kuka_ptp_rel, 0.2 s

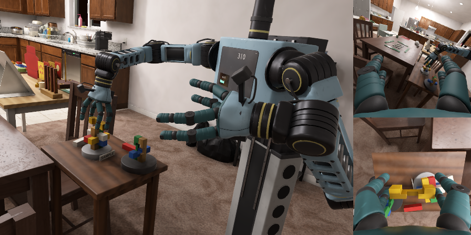R joints 82 56 -90 101 -101 72 -70, 524 -234 924, 21 8 -97, 44 -90 1, 89, tips 18 -53 131, 19 53 131, -19 54 131, -19 -54 131. L joints -17 26 42 134 -72 70 -114, 406 268 1125, 65 -76 -7, -69 -63 36, 112, tips 19 66 131, 19 -66 131, -19 -66 131, -19 66 131. Torso joints 710. Base. Camera 602 697 1251, -38 -88 -30, -92 36 11

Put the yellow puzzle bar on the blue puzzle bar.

R: PTP_REL {A1 -0.32, A2 4.86, A3 -1.06, A4 12.20, A5 -2.63, A6 0.29, A7 5.68}
R: GRIP(88.8)
R: SET_middle({middle_x 0.0, middle_y -1.0, middle_z 0.1})
L: PTP_REL {A1 0.03, A2 0.03, A3 -0.05, A4 -0.04, A5 -0.03, A6 -0.02, A7 0.00}
